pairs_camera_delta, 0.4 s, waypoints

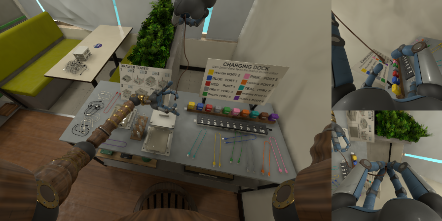R 73 -352 489, -5 -17 98, 74 -67 -8, 12, tips 0 -19 179, 13 0 180, 1 12 180, -15 -1 180. L 71 -57 787, 96 5 -28, -20 81 -55, 40, tips 0 30 163, 146 0 158, 0 -29 163, -146 0 158. Base. Head 0 54. Camera 884, 0 -58 -81

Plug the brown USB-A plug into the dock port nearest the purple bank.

R: position x=+0 y=+0 z=+0 grip=-11 thumb thumb_x=+0 thumb_y=+5 thumb_z=-3 index index_x=-8 index_y=-2 index_z=-4 middle middle_x=+0 middle_y=-4 middle_z=-2 ring ring_x=+7 ring_y=-1 ring_z=-3 | L: position x=-5 y=+0 z=+1 grip=-1 thumb thumb_x=+0 thumb_y=+0 thumb_z=+0 index index_x=+0 index_y=+0 index_z=+0 middle middle_x=+0 middle_y=+1 middle_z=+0 ring ring_x=+0 ring_y=+0 ring_z=-1 | base forward=+0 left=+0 turn_left=+0.0 | head pan=+0.0 tilt=+0.1
